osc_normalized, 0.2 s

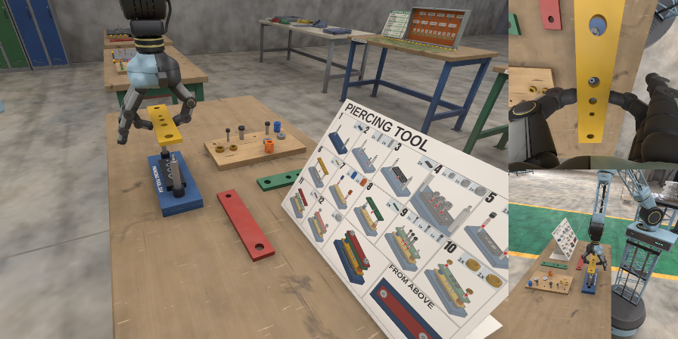R 486 -183 177, -1 1 -100, -51 86 1, 44, tips 0 -35 159, 30 98 175, 0 32 161, -30 95 176. Base. Camera -144 -483 471, 84 9 -54, 12 -99 1

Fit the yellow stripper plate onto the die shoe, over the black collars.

[0.002, -0.001, -0.098, 0.000, 0.000, 0.000, 0.62, 0.000, 0.000, 0.000, 0.000, 0.000, 0.000, 0.000, 0.000, 0.000, 0.000, 0.000, 0.000, 0.000, 0.000, 0.000]
